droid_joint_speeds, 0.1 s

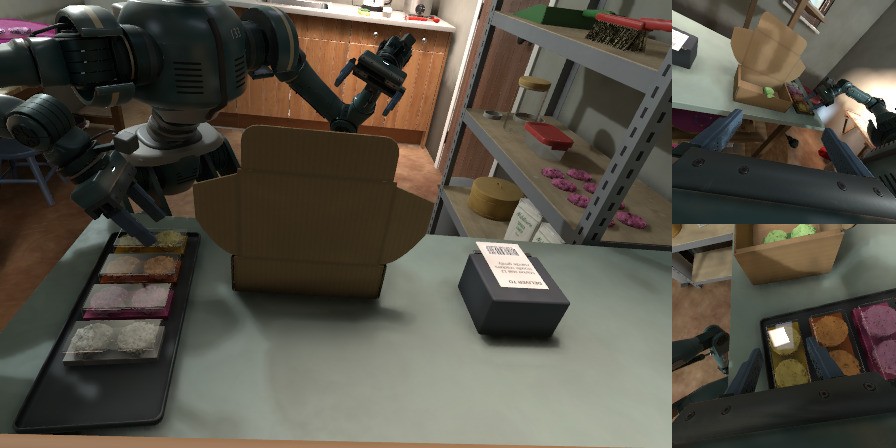R joints 99 97 -103 132 -82 55 -19, 363 -287 51, 36 45 -82, 78 -63 0, 61. L joints 24 39 12 123 -75 84 -6, 400 187 211, 29 -91 -29, -86 -38 33, 110. Torso joints 263. Base. Camera 938 -528 463, -52 65 -55, 73 67 11

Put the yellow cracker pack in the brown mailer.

[-0.14, -0.07, -0.11, -0.03, -0.16, -0.21, 0.02, 0.44, 0.00, 0.00, 0.01, 0.01, 0.00, 0.00, 0.00, 0.00, 0.000, 0.000, 0.000, 0.00]
